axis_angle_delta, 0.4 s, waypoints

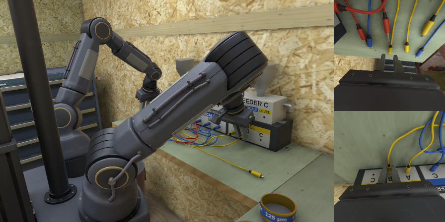R 573 -183 818, 42 1 -91, -2 100 0, 11. L 481 346 827, -3 42 -91, -100 -5 0, 22. Base. Camera -126 -678 1180, 56 77 -30, 80 -60 -5

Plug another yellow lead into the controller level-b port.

right position: 1.6 0.0 0.0; rotation: -0.07 -1.00 0.05 1.0; gripper: 0.0
left position: 0.0 0.0 0.0
base: 0.0 0.0 0.0
